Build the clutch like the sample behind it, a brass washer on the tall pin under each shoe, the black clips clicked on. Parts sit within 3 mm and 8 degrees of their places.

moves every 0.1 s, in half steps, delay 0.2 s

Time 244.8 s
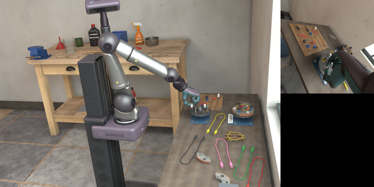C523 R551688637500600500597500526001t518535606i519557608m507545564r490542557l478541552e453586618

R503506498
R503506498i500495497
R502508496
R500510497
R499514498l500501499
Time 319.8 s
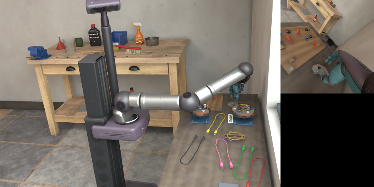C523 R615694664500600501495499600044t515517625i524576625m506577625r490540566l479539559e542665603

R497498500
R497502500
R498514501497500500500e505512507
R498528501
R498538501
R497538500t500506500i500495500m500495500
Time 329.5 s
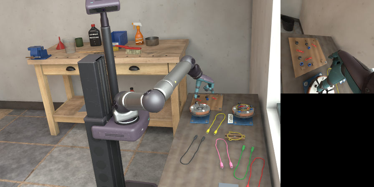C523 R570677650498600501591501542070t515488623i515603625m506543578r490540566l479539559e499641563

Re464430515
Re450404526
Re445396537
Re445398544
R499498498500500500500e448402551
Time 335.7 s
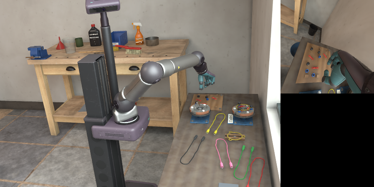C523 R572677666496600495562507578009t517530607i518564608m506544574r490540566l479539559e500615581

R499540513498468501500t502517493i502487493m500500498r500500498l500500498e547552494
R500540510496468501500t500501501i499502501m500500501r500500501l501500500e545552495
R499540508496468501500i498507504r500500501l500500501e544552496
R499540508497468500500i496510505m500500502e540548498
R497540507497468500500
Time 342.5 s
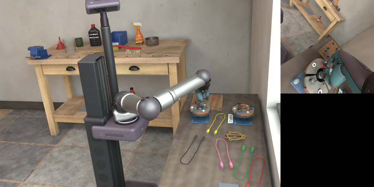C523 R563690641508600500501500600000t518536606i519554608m507545563r490543556l478541551e494647558

hold
hold
hold
R497502502
hold
hold
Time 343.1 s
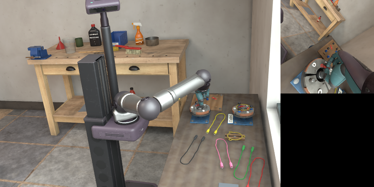C523 R563690640509600500501500600000t518536606i519554608m507545563r490543556l478541551e494647558

hold
hold
hold
hold
hold
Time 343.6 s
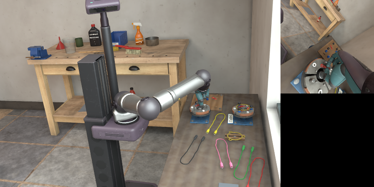C523 R563690641509600500501500600000t518536606i519554608m507545563r490543556l478541551e494647558

R498500501t500503499i501496498
R498498501t500501500i500499500
Rt500498500i500502500
R500496500t500496500i499504499
R500488500t500493500i499508499m500500501r500499501l500500501
R498478504500502500500t500493501m500499505r500498504e501496502
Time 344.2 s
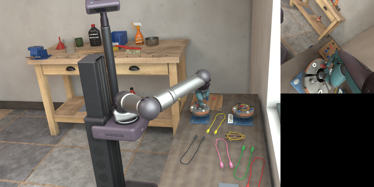C523 R563690641508600500501500600000t517536606i519554609m507545563r490543556l478541551e494647558

R500472524498516501500t500498500m500498507l501498505
R506470550497532502500t500501500m500499507r500499507l500499503
R511474581495552503500m500500506r500499505l500499502
R515482604495566506500t500501500m500501504r500499504l501498503
R517490618495574506500m500500502e521366588
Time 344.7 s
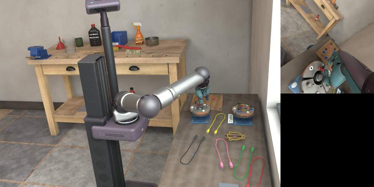C523 R563686643508600499508501600007t517530606i518563608m507543569r490541561l478540555e494644559

R518498622496580508500m500500502r500500502e523358611
R518506622496580508500l500500501
R517516620499582508500l500501501
R515534612499582508500
R515552597500580507500l500501501e521404674
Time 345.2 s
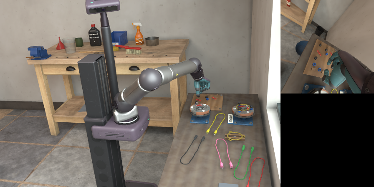C523 R566685665499600492554507584007t517531606i518563608m507543574r491540565l479538558e498618577

R513562570501570504500e521436647
R508562543502556503500
R504544519501536502500
R500524507
hold
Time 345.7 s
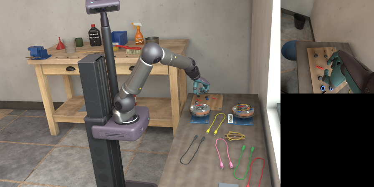C523 R568694683490599493585512551007t517531606i518563608m507543574r490540566l479539559e503600608

hold
hold
hold
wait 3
R498496497
hold
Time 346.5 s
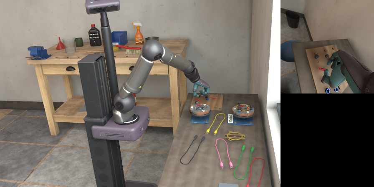C523 R569698684489599495591513540007t517531606i518563608m507543574r490540566l479539559e504599613

hold
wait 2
R496514498502504499500
R495528496
R495534496502504499500
R496530498t500505500i501495500
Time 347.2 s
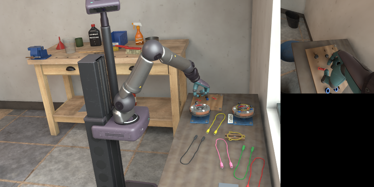C523 R569698684489599495591512540007t517531606i518563608m507543574r490540566l479539559e503599613

R497518500
R497510500i500495500
Ri500495500
Rt500501500i500495500
Rt500501500i501495500
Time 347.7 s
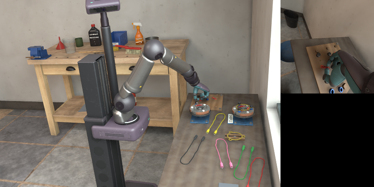C523 R569704684489599496591512539001t517535606i519559608m507543574r491540566l479539559e505599615

Rt500499499i500499499
Rt501502498i501497497m500500498r500500498l500500498
Rm500500497r500500497
Rt501505498i501496498m500500497l501500497
Ri501495498m500500497r500500497
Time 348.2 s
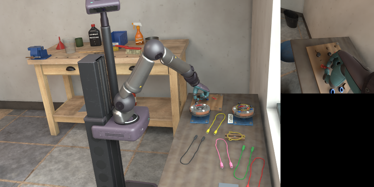C523 R569704684489599496592512539000t517535606i519555608m507543574r491540566l479539559e505599615

R499496498t500506498m500500497r500500497l501501498
R499488498t500506497i501494497m500500497l500500498
R498476497t500507497m500500497r499500497l500500498
R497452495500504500500m500500497l500500498
R497428490502508499500m500500497r500501497l500501498
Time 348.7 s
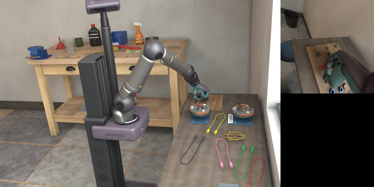C523 R569704684489599496591512539000t518536606i519555608m507543569r491540561l479540555e505599615

R495406472503524498500e429466489
R493396449508542497500m500501497r500501498l500501498
R489414415511556495500
R487440389513564494500
R486468370511566492500m500501499r500501499l500501499
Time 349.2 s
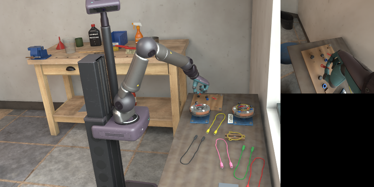C523 R569692681490599498594511532000t518536606i519555608m507543565r490541558l479540553e494594613

R486486363511566492500e391468553
R485494358510566490500e404476565
R484498357510566490500r499502500
R484502360507566490500
R484510367506562488500
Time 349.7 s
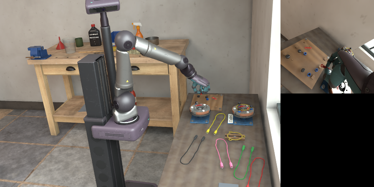C523 R567682656497599511599504485000t518536606i519555608m507545563r490542556l478542551e470586621

R487526392504546492500
R490540424
R493536456
hold
R497510492
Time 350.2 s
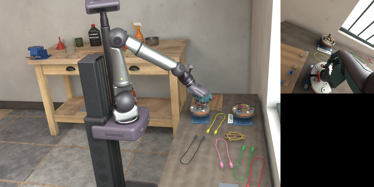C523 R565685633508599514587500450000t518536606i519555608m507545563r490543556l478542551e463584629

hold
hold
hold
R500500497497502500500
hold
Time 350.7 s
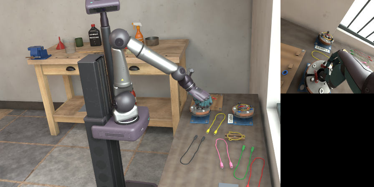C523 R565688630508599514586500449000t518536606i519555608m507545563r490543556l478542551e465585626

R500500497497502500500
R500500497
R500502497
R500504497
R499504498500498500500
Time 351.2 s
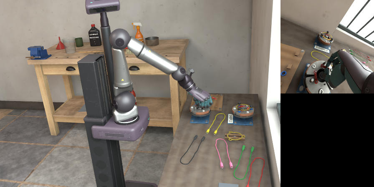C523 R565689630508599513586499448000t518536606i519555608m507545563r490543556l478542551e466585626

R497504500
R497504500495500503500
R497502500489504508500
R500500500483504510500
R500498500483502510500
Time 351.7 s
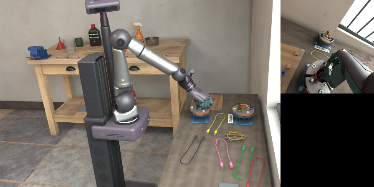C523 R565690630508599512586499449000t518536606i519555608m507545563r490543556l478542551e467585625

R500498500487500506500
hold
hold
hold
hold
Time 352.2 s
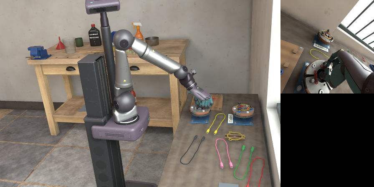C523 R565690629502600503585499448000t518536606i519555608m507545563r490543556l478542551e470585623

Rt501505498i500495498
R497498500t500502499i500498499
Rt500499500i500501500
R497496500t500497500i500504500
R497488500t500494500i500506500
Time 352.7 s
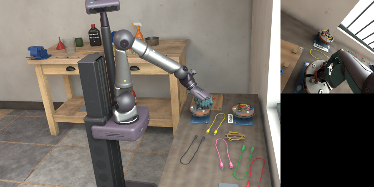C523 R565690629502600502585499448000t518536606i519555608m507545563r490543556l478542551e470586623

R498476501t500496500i499507500m500499505r500498504l500498504e486498508
R505462514m500499506r500499504l500499503e485498510
R515452531500496500500m500500506r500499505l501498506
R530460562497480500500m500500506r500500502l501500503
R542476590496462498500m500500505r501498504l500500503
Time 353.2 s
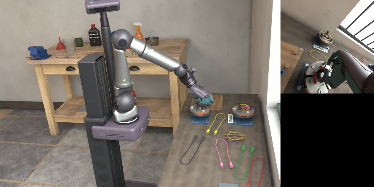C523 R566687630502600502585499448007t518531606i518562608m507544567r490542559l478540553e468585624

R552490608497446495500m500499504r500498504l500500502
R558496616497436495500
R557498619497430492500r500500502e582530442
R557498622497428492500l501500501e589536442
R556498620499428491500e594544443
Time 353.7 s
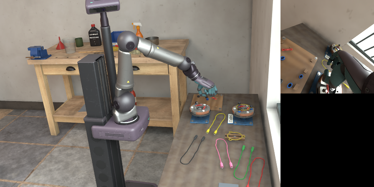C523 R575682649504600500597497476007t518531606i518563608m507543574r490540565l478540558e475587619

R556498620500428490500
R557500619501428492500l500499501
R554508614501428492500
R545538595501434492500e614584456
R534570569501442492500
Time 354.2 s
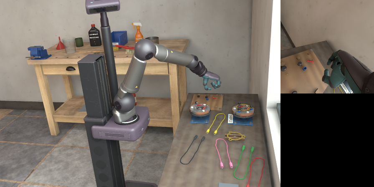C523 R587682673508600502596492525007t518531606i518563608m507543574r490540566l479539559e495596608

R519586541503460493500
R508582519
R499556508
R497530502
hold
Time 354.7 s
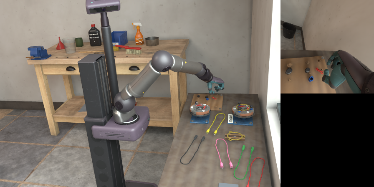C523 R593695685511599506583488554007t518531606i518563608m507543574r490540566l479539560e513610602

hold
hold
hold
R498514497501504502500
R498528494500506503500
R498534497
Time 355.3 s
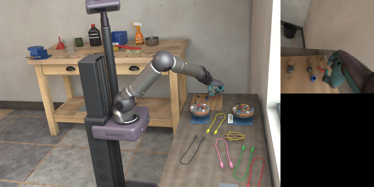C523 R593698685511599506583487554007t518531606i518563608m507543574r490540566l479539560e515610604

R498528497t500505500i500494500
R499518498
R496510498i501494499
R497504500i501494499e503504498
Rt500501500e503504498
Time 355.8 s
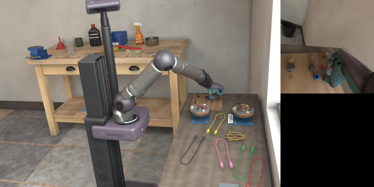C523 R593703685510599506585489552003t518534606i518560608m507543574r490540566l479539560e516610606

Rt500499500i500498500
Rt500500498i500499499
Rt500502497i500497498m500500498r500500498l501501498
Rt501505497i501496498m500500497r500500497
Rm500500497l501500497
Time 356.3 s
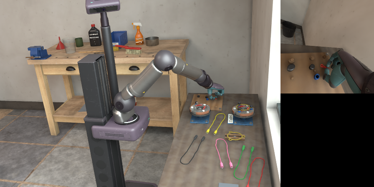C523 R593704685510599506585488552000t518535606i519554607m507543574r490540566l479539560e516611606

Rt501506498i501495498m500500497r500500497l500500497
Rm500500497r500500497
R496490498m500500497r500500497l500500498
R496478498500504500500m500500497r500500497l501501498
R497458495501524502500
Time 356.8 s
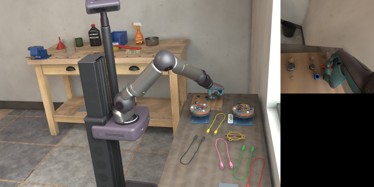C523 R593704685510599506585488552000t518536606i519554607m507543569r490540562l479540556e516611606

R494440495501546502500t500506497i501494497m500500497r500501497l500501498e457446550
R489432488502568503500e445434568
R482432478502580503500e442436570
R475436469504588502500m500501498r499501499l500501498e443444565
R469442460504590502500e448456559
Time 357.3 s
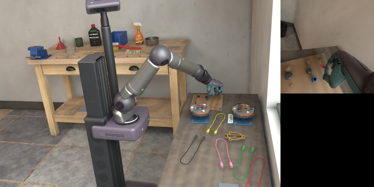C523 R592697684509599505591489539000t518536606i519554608m507544565r491541558l479541553e511604612

R465452454504592502500e457466550
R460460447504592502500m500501499r500501499e467474543
R458470444504592502500e477482536
R456476441504592499500e486488532
R454482439504592499500
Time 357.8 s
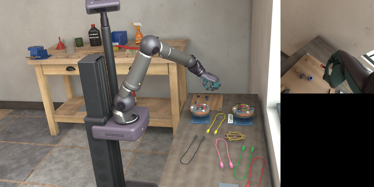C523 R586686676509600502596492474000t518536606i519554608m507545563r490542557l478542551e500595623

R453486440504592499500
R453492440504592499500
R453496440504592499500
R453498440504592499500
R452500439504592499500e520510503
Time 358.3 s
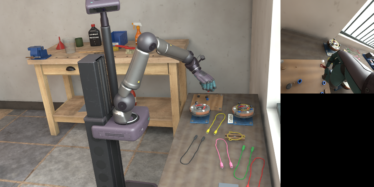C523 R578682665510599500562493422000t518536606i519554608m507545562r490542556l478542551e498593629

R453500438504592499500
R453502438503592498500
R454502439503592498500
R453504440502592496500
R453504440500592497500
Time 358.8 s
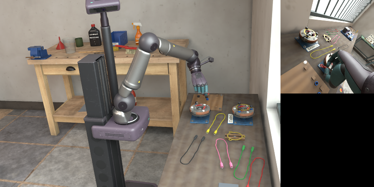C523 R570682652511599496503496400000t518536606i519554608m507545562r490542556l478542551e500594630

R453506440500592497500
R456510441499592496500e500500507
R457514442499590496500e495496521
R461522449499582496500e496496530
R467528457499572496500e500498542
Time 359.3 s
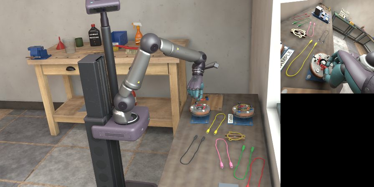C523 R561683640510599491443498418000t518536606i519554608m507545562r490542556l478542551e501594629

R476524470499552496500e502500540
R486514483e500500532
R491506491499514498500
hold
R498500497
